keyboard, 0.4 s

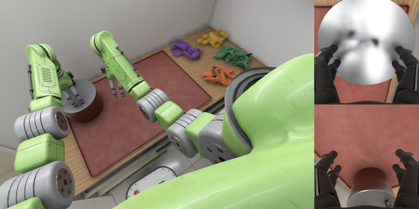R -200 622 479, 1 100 0, 14 0 -99, 120, tips 18 -68 147, 18 68 146, -18 68 146, -18 -68 147. L -432 636 430, 0 100 0, -53 0 85, 120, tips 18 68 146, 18 -68 146, -18 -68 147, -18 68 147. Base. Head -30 60. Camera 792, 0 87 50, 100 0 0

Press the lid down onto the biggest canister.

R> x1 L> d1 f12 s3 x1
